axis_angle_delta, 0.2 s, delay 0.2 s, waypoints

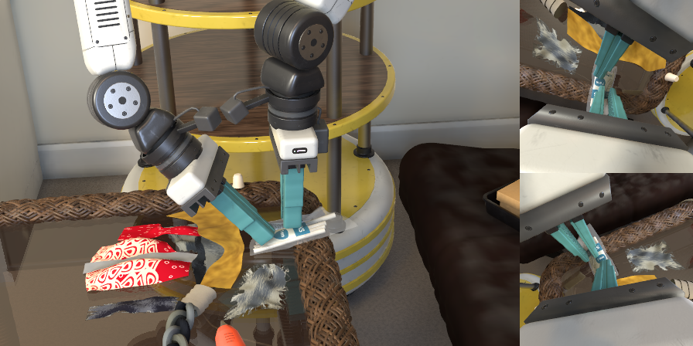R 656 -4 26, 11 66 -74, 99 -17 0, 0. L 632 36 36, 0 -4 -100, -100 -9 0, 11. Camera 1622 -21 681, -86 2 -50, 4 100 -4

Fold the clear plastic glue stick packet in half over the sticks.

right position: 0.0 0.0 -0.2; rotation: -0.89 0.27 -0.37 0.2
left position: 0.0 0.0 0.0; rotation: -0.79 0.53 0.32 0.3; gripper: 0.3
